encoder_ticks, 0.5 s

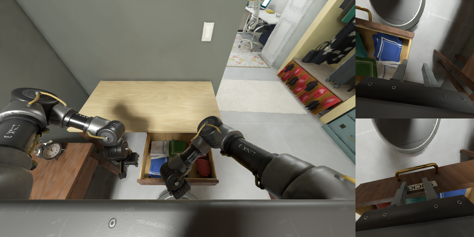R joints 60 -15 -131 103 -73 -44 35, 240 -8 736, 18 -1 -98, 0 100 0, 40. L joints 80 35 -126 127 -59 -31 -4, 326 252 832, 0 0 -100, 0 100 0, 40. Torso joints 815. Base. Head 0 52. Camera 125 0 1504, 61 0 -79, 0 -100 0
2726,1881,562,3219,1223,1548,2450,40,2958,2443,610,3492,1380,1695,2004,40,815,0,0,2048,2048,2641

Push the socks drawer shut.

2736,1884,560,3206,1228,1537,2433,40,2958,2443,610,3491,1381,1696,2003,40,815,0,0,2048,2048,2641
